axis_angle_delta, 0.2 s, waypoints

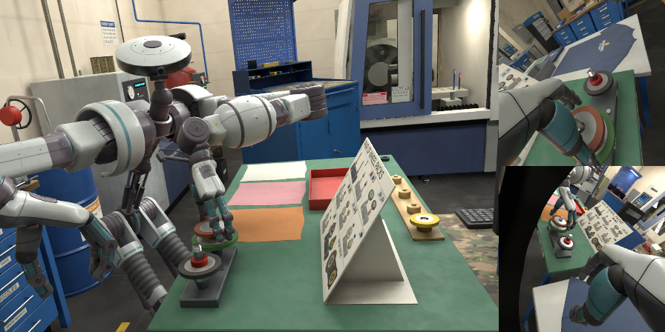R 583 -655 226, 0 -1 -100, 32 95 -1, 58, tips 21 18 154, 30 97 155, 6 97 155. L 505 -225 113, -1 0 -100, -88 47 1, 118, tips 22 11 153, 30 -127 155, 5 -127 155. Base. Camera 1184 -946 546, -57 77 -28, 82 57 -11

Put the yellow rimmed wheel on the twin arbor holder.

right position: 0.0 0.0 0.0; rotation: 0.96 0.26 0.07 0.4; gripper: 5.8; thumb: 0.0 0.0 0.0; index: 0.0 0.0 0.0; middle: 0.0 0.0 0.0
left position: -0.1 -0.1 0.8; gripper: 11.9; thumb: 0.0 0.1 0.0; index: 0.0 0.0 0.0; middle: 0.0 0.0 0.0
base: 0.0 0.0 0.0
